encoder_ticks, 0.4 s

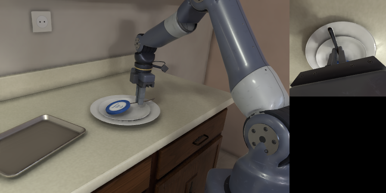R joints 61 47 70 4 63 92, 333 -456 960, 5 3 -100, -44 90 1, 8. Torso joints 540. Camera 388 438 1345, -8 -92 -38, -100 6 7
2737,2585,2848,2091,2760,3092,8,540

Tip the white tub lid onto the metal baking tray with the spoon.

2788,2588,2857,2214,2758,2982,6,540
